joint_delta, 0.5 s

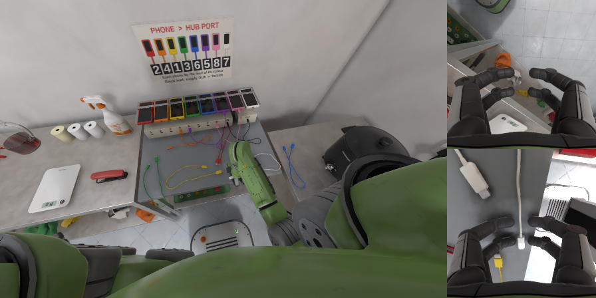R joints -12 -48 76 69 139 121 -37, 367 -135 -3, -1 0 -100, -99 -13 1, 18, tips 18 -17 130, 18 17 131, -18 18 131, -18 -17 130. L joints 75 -32 88 54 124 143 4, 175 555 103, 0 0 -100, -71 71 0, 21, tips 18 18 131, 18 -18 130, -18 -19 130, -18 19 131. Torso joints 703. Base. Camera 99 -13 735, 52 -11 -85, -20 -98 0

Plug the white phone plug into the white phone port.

R500501497500503497502490t500505500i500495500m500495500r500505500 L500500500500500500500499t500499499i500500500m500500500r500500500 B500500500
